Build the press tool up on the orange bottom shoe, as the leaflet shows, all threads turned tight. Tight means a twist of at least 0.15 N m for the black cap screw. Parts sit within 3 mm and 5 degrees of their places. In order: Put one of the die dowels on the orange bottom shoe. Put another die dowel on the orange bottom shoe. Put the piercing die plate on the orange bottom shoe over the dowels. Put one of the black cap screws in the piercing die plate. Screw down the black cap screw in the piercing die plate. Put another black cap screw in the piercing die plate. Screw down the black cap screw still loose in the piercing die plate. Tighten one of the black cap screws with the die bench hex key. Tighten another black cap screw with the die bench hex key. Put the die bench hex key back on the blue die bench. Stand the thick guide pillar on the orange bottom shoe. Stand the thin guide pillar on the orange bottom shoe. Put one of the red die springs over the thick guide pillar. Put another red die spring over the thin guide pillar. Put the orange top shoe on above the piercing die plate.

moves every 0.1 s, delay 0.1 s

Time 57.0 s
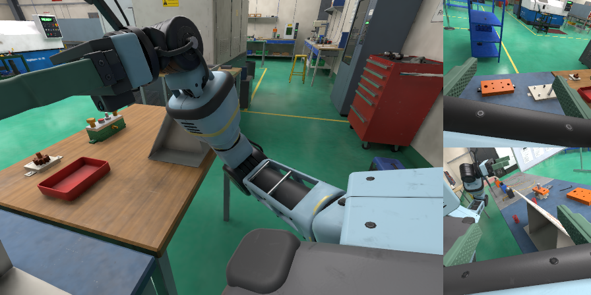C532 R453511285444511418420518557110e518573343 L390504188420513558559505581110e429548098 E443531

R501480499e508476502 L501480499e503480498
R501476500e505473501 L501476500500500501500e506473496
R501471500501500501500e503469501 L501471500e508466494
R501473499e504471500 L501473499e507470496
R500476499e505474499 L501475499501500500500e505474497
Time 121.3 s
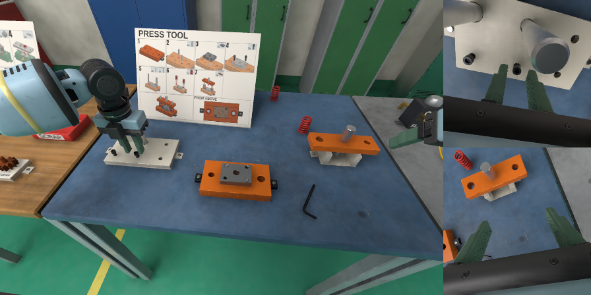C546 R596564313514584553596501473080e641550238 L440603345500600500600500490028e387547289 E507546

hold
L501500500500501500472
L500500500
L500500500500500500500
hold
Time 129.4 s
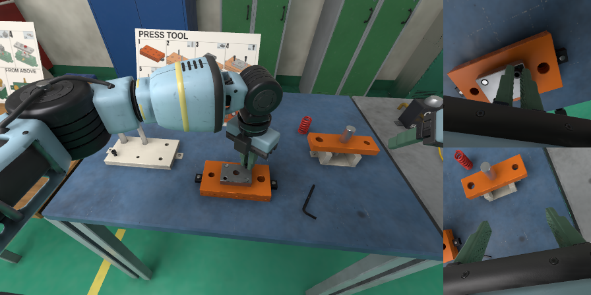C546 R596565313514584553596501473080e641550238 L519600329500600501576500435011e445543306 E507546

hold
hold
L500500500500496500500
L500500500500478500500
L500499500500458500500
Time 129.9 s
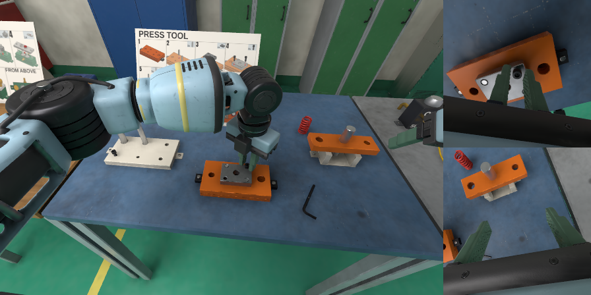C546 R596565313514584553596501473080e641550238 L519601329500600501578500437020e445543306 E507546

L500499500500448500500e501498500
L500499500500446500500
L500499500500446499500
L500500500500446499500e499499500
L499500500499446499500
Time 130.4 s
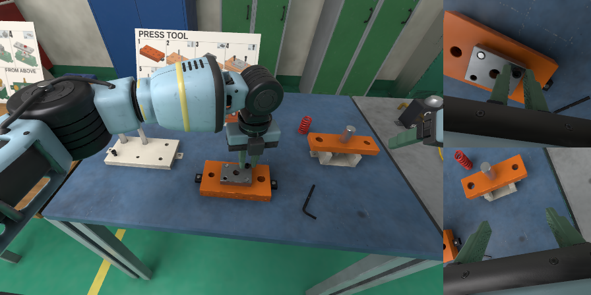C546 R596564313514584553596501473080e641550238 L519600329500600501598500522020e445544306 E507546

L500499500499446500500
L500500500500446500500e501499500
L500500500500446500500
L500499500500446499500
L500500500500446499500e499499500
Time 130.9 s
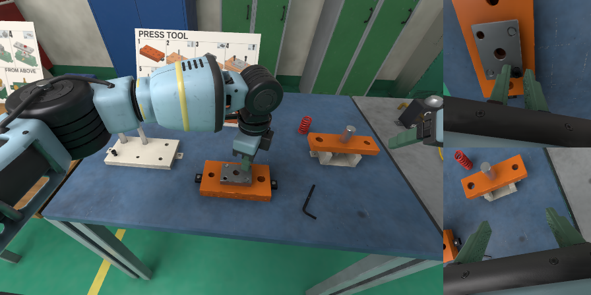C546 R596564313514584553596501473080e641550238 L519600329500600501533500594020e445543306 E507546

L500500500500446500500
L500500500500446500500
L500500499500446499500e501500501
L500500500500446499500
L500500500499446499500
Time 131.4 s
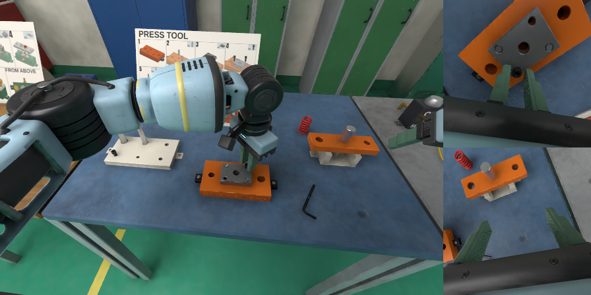C546 R596564313514584553596501473080e641550237 L519600329500600501438499578020e445543306 E507546

L500500500499446499500e500500500
L500500500500447500500
L500500500500446500500
L500501500500446499500e500500500
L499500500500446499500
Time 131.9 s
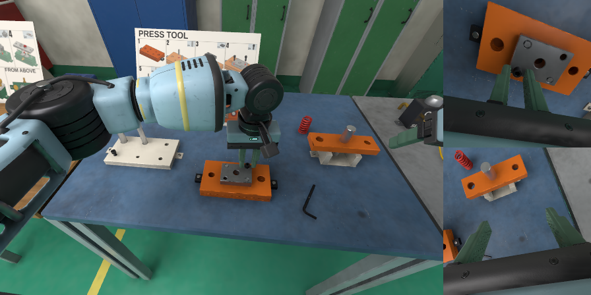C546 R596564313514584553596501473080e641550238 L519600329500600501401500489020e445543306 E507546

L500499500500446500500
L500500500499446500500e501500500
L500500500500446499500
L500500500500449499480
L500500500500469500500
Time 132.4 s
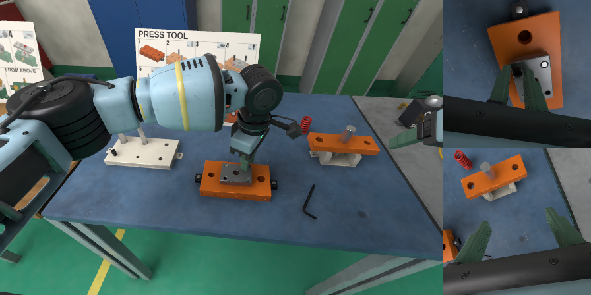C546 R596564313514584553596501473080e641550237 L519600329500600500456500410020e445543306 E507546

L500500500500489500500
hold
L500500500500504500500
L500501500500523500500e500496500
L500501500500543500500
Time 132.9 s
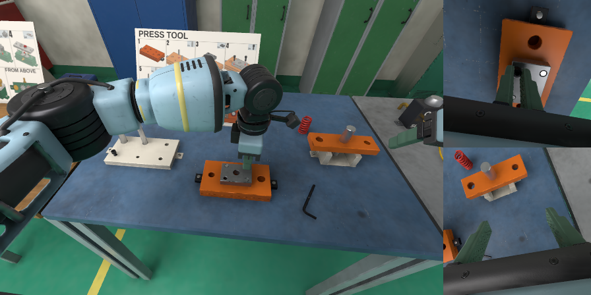C546 R596564313514584553596501473080e641550238 L519600329500600500482500402011e445544306 E507546

L500501500500552501500
L500501500500553501500
L500501500500554501500e501498500
L500501500500554500500
L500501500500554500500
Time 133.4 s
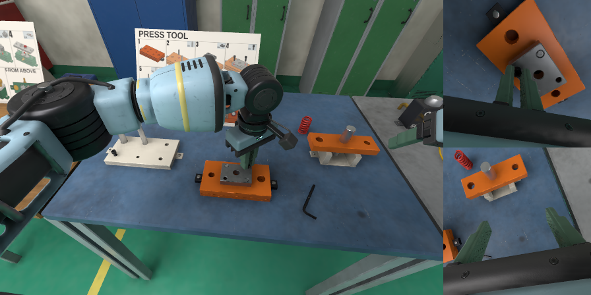C546 R596564313514584553596501473080e641550238 L519600329500600500411500455011e445543306 E507546

L500501500500554501500e501499500
L500501500500554501500
L500501500500554500500
L500501500500554500500e500500500
L499501500500554501500
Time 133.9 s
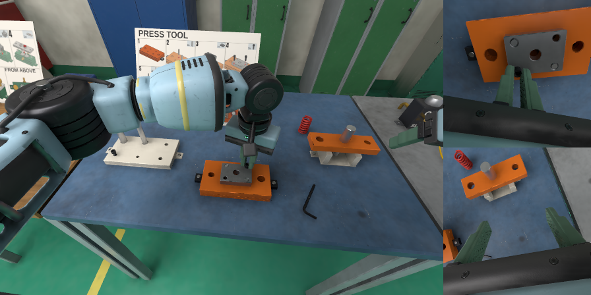C546 R596564313514584553596501473080e641550238 L519600329500600500414500551011e445543306 E507546

L499501500501554501500
L499501500501554501500e499499500
L499501500500554501500
L499501500500554501500
L499501500500554501500e500499500
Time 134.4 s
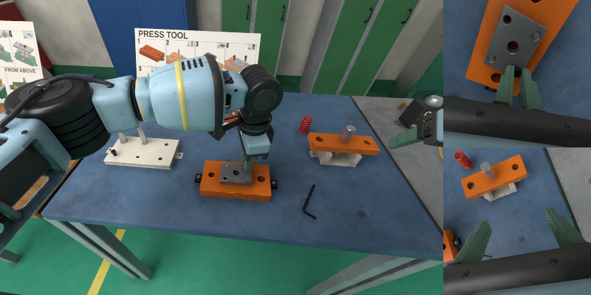C546 R596564313514584553596501473080e641550238 L519600329500600501498499600011e445543306 E507546

L499501500500554501500
L499501500500554501500
L499501501500554500500e500499500
L499501501500554500500
L499501501501554501500
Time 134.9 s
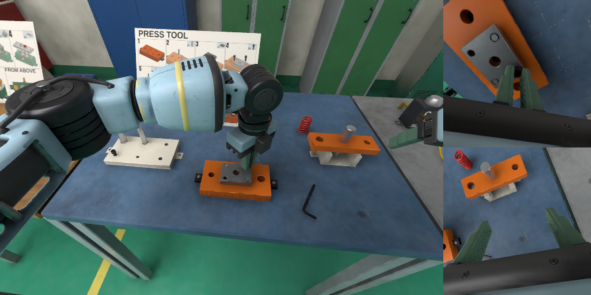C546 R596564313514584553596501473080e641550238 L519600329500600500577500564011e445543306 E507546

L499501501501554501500
L500501501500553500500e500498500
L500501501500554500500
L500501501501550500500
L500501501501531500500
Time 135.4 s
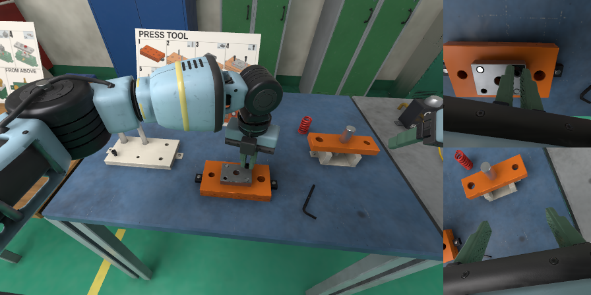C546 R596564313514584553596501473080e641550238 L519600329500600500591500459011e445543306 E507546

L500501501500512500500
hold
hold
L500501501501499500510
hold
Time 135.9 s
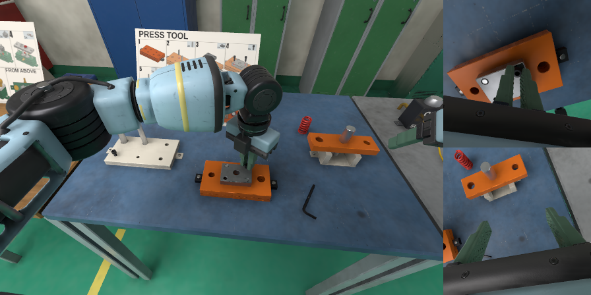C546 R596565313514584553596501473080e641550238 L519600329500600500576500435011e445544306 E507546

L500501501500499500500
hold
hold
hold
L500499500500496500500
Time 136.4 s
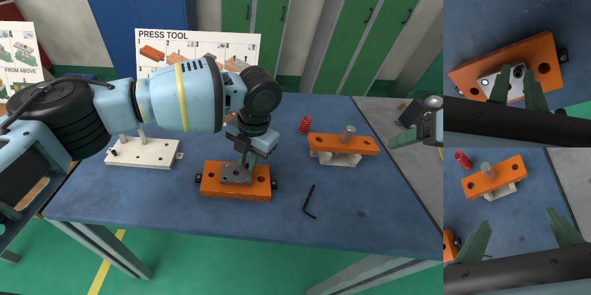C546 R596565313514584553596501473080e641550237 L519601329500600500576500435021e445544306 E507546

L500499500500478500500
L500500500500458500500e500497500
L500500500500448500500
L500499500500446500500
L500500499500445499500
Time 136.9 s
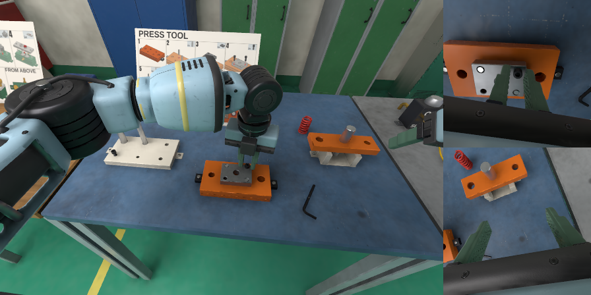C546 R596564313514584553596501473080e641550237 L519600329500600501598500482021e445543306 E507546

L500501500500446499500e499499500
L500500500500446500500
L501499500500446500500
L501500500500446499500e499500500
L500500500500446499500
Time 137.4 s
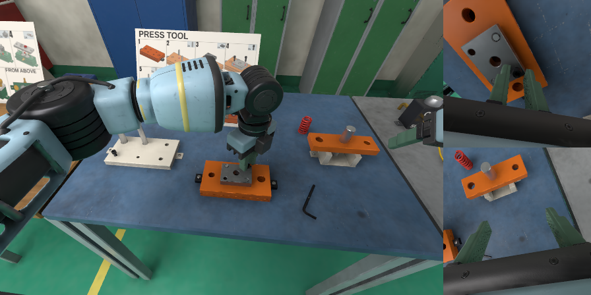C546 R596565313514584553596501473080e641550238 L519600329500600501568500574021e445544306 E507546

L499500500500446500500
L500500500499446500500e502499500
L500500500499446499500
L500500500500446499500
L500501500500446500500e501500500
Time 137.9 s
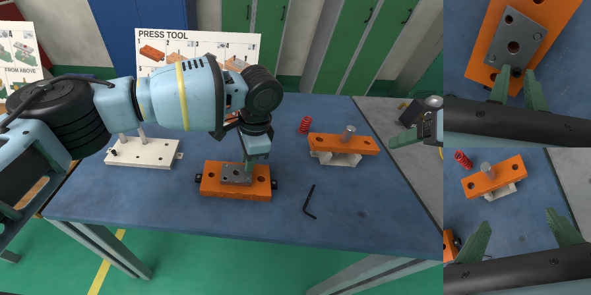C546 R596564313514584553596501473080e641550237 L519600329500600500474500597021e445543306 E507546

L500500500500446500500
L500500500500446499500
L500500500500446499500e499499500
L499500500500446500500
L500500500500446500500
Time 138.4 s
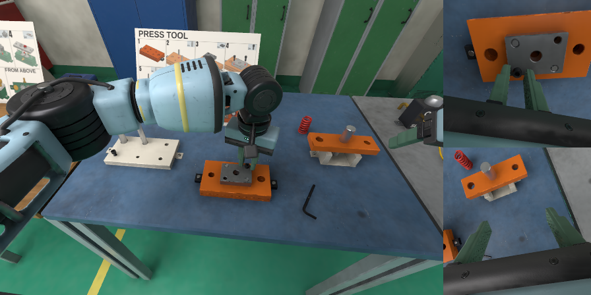C546 R596564313514584553596501473080e641550238 L519600329500600501408500539021e445543306 E507546

L500501500500446499500e499500500
L500500500500446499500
L500499500500446499500
L500500500500446499500e499500500
L500500500499446499500
